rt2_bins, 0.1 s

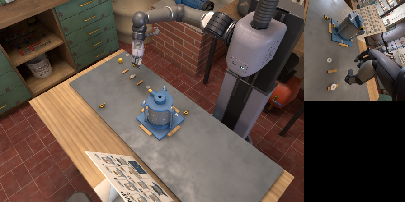R 384 -353 1007, 7 -6 -100, 73 68 1, 17, tips 14 19 90, 14 61 91, 5 36 62, -8 34 55. Base. Camera 883 305 1755, -41 -47 -78, -73 68 -3

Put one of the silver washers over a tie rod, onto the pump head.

0 122 112 121 129 129 127 196 128 128 128 128 128 128 128 128 128 128 128 128 128 128 128
